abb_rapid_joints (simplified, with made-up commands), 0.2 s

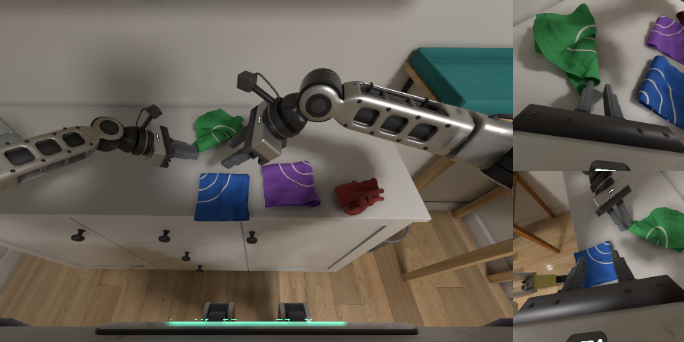R joints 65 32 -76 110 79 -52 -12, 402 53 949, 7 70 -71, 99 -11 -1, 46. L joints 53 53 -77 82 121 -37 -70, 512 184 821, 30 -71 -64, -92 -39 0, 19. Torso joints 422. Base. Head 0 54. Camera 113 0 1285, 58 0 -81, 0 -100 0
T_ROB_R: MoveAbsJ [64.8,32.1,-76.2,110.0,78.8,-52.5,-11.9], v10, fine, tool0;
T_ROB_R: g_MoveTo 45.9;
T_ROB_L: MoveAbsJ [52.7,52.9,-77.4,81.7,120.8,-37.0,-70.1], v10, fine, tool0;
T_ROB_L: g_MoveTo 19.1;
Set_torso [422.0];
Set_base [0.0,0.0,0.0];
Set_head [0.0,54.3];

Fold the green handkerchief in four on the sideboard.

T_ROB_L: MoveAbsJ [53.4,50.9,-78.0,80.7,119.4,-36.4,-68.5], v80, fine, tool0;
